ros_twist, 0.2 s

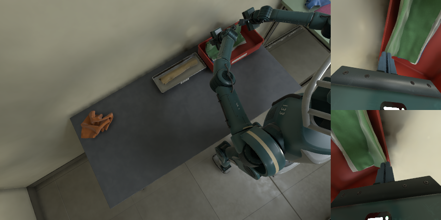R 674 -284 121, 56 1 -83, 83 -1 56, 2. L 668 -68 120, 56 -2 -83, -83 0 -56, 2. Base. Camera 129 479 1133, 30 -8 -95, -51 -85 -9

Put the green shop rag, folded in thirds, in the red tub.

right_twist: {linear: {x: -0.007, y: -0.002, z: -0.028}, angular: {x: 0.00, y: 0.00, z: 0.00}}
right_gripper: {position: 0.001}
left_twist: {linear: {x: -0.011, y: -0.001, z: -0.029}, angular: {x: 0.00, y: 0.00, z: 0.00}}
left_gripper: {position: 0.002}
cmd_vel: {linear: {x: 0.000, y: 0.000}, angular: {z: 0.00}}
